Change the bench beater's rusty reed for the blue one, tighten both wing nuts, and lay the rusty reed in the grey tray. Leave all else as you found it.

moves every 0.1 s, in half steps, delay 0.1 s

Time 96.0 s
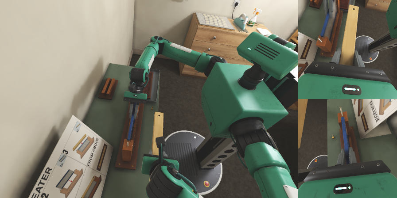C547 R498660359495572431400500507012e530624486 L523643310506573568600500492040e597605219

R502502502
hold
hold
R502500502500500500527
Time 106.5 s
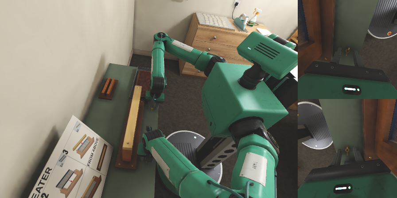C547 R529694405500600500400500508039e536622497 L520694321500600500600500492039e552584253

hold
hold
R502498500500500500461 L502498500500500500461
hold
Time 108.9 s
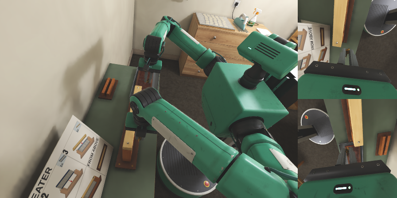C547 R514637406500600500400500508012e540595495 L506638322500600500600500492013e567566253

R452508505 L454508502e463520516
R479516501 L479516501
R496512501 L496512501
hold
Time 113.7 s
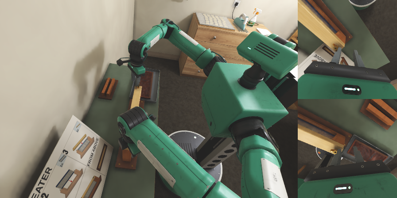C547 R498650417500600500444500583039e542601499 L497651313500600501555500417039e561583245

R526498483500482500500 L479498520500480500500
R520498474500482500500e489494483 L483498529500480500500
R512498466498480500500e485492476 L492498533500482502500
R498498465498480500500 L509498531500482502500
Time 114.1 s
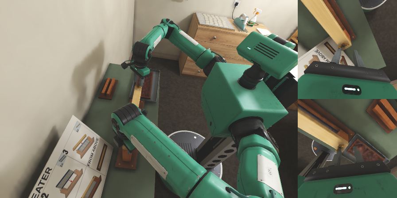C547 R502650414500600501434499575039e542600499 L493651316500600500566500425039e557581249

R482498469500482500500 L522498528500482500500
R476498472500482500500 L527500527500482500500
R473498475500482500500 L529500525500482500500
R471500491500482500500 L532498511502482500500
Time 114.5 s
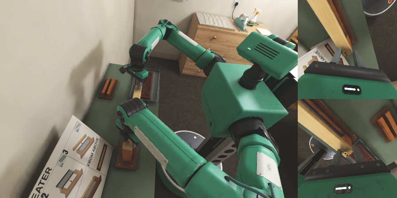C547 R499650407500600500423500564039e537600493 L497651323500600499577500436039e556578253

R470500506500482502500 L535498498502482500500e512502484
R476498517500482502500 L530498484500480500500
R484498525500482500500 L522498476500482500500
R496500528500482500500 L508498473500482500500
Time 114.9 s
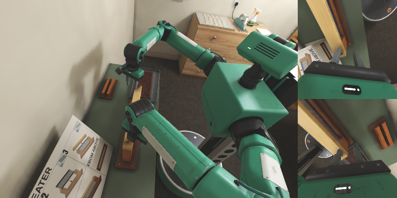C547 R493650408500600500415500552040e536601491 L503651322499600500585501447040e559577250

R508500527500480500500 L496498474500480500500
R517498526500480500500 L487498475498480500500
R519498525500482500500 L483498474498480500500
R526498512500482500500 L476498486500480500500
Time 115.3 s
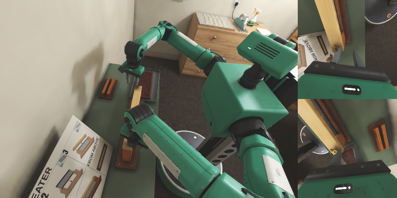C547 R493650413500600500409500541039e538602495 L502651317500600500591500458039e562578248

R531498497500482500500 L472498504500482500500
R530498484500480500500 L473498519500482500500
R526500475500480500500 L479498528500482502500e473498529
R514498466500480500500 L492498533500482502500
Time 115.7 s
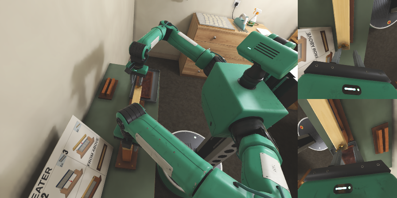C547 R499650413500600500404500526039e540603497 L496651318500600500596500473039e560577250

R501498461500482500500 L505500534500480500500
R495498460498482500500 L511500533500480500500
R490498465498482500500 L515498534500482502500
R481498475500482500500 L523498526500482502500
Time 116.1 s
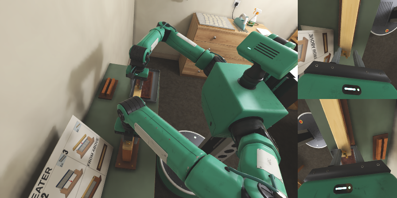C547 R499651405500600500401500512039e536603492 L497651325500600500599500487039e556575256

R472498488500482500500 L532498513500482500500
R471498502500482502500 L533498497500482500500
R474500515500482502500 L530498486500482500500
R484500523500482502500e505500507 L521500478500482498500
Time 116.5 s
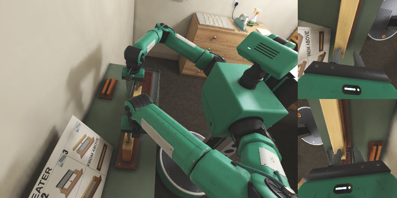C547 R494650403500600500400500500039e533603488 L502651327499600500600501499040e558571257

R496498526500480500500 L510498476500482498500
R502498529500480500500 L502498472500480500500e508510481
R506498530500482500500 L499498469500480500500
R517498522500482502500 L485500476500480500500
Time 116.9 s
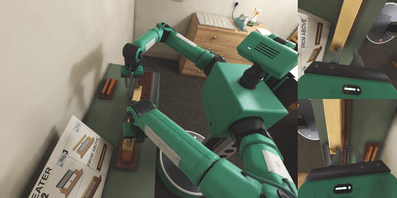C547 R492651409500600500401500484039e535604491 L504651322500600500599500515039e561572253

R530498511500482500500 L474500488498482500500
R535500498500480500500 L469498503498482500500
R534500487502480500500 L468498515500480502500
R528498476500480498500 L475498527500480502500
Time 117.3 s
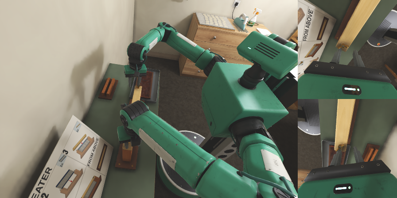C547 R497651410499600500405499470039e537605495 L498651320501600500596500529039e561572253

R520498466500482498500 L487498532500482502500
R515498462500482500500 L492498533500482500500e474508523
R508498463500482500500 L498498534500482500500e472520514
R493498468500482500500 L511500531500482500500e481512512
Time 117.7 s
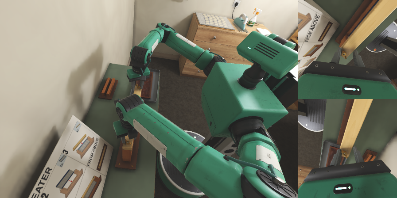C547 R501651404500600500410500457039e535604491 L495651327500600499591500543039e556571259

R481498473498482500500 L523498526500482500500
R474498488498482500500 L530498513500482500500
R473498502500482500500 L531498501502482502500
R477498513500482502500 L527498488502482500500
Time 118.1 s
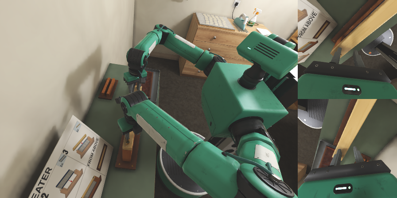C547 R496651399501600500417501445039e532605486 L499652331500600500584500554039e555571261

R485498519500482502500 L521498480500480500500
R488500526500480500500 L516498477498480500500
R491500529500480500500 L512498474500480500500
R506500528500482500500 L498500471500482500500
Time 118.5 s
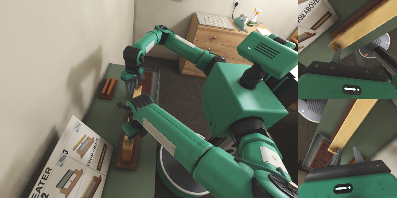C547 R493651403500600500424500435039e532606487 L503651328500600500576500565039e559569258

R521498523500482502500 L483498476500482500500
R532498513500482502500 L472498488498480500500
R536498502502482500500 L466498498498480500500e478508517
R535498491502480498500 L464498512500482500500e470518516
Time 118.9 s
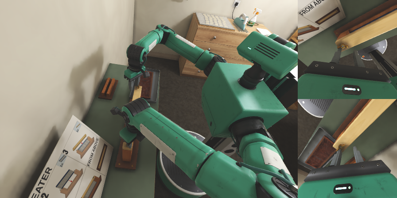C547 R496651407500600499434499425039e535607492 L500652323500600500566500575039e560569256

R530498484500482498500 L472498516500484502500e471524512
R522498495500490500500 L485498503500490502500e484518500
R512498511500496500500 L496500489
R506496512 L501496488
